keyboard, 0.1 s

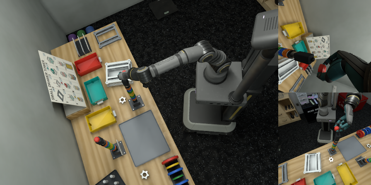R -250 1056 554, -16 72 68, -97 0 -23, 11, tips 13 23 104, 14 56 105, 5 38 53. Base. Camera 2268, -15 92 37, 99 16 0

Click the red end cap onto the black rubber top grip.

> a3 f2 s2 x11
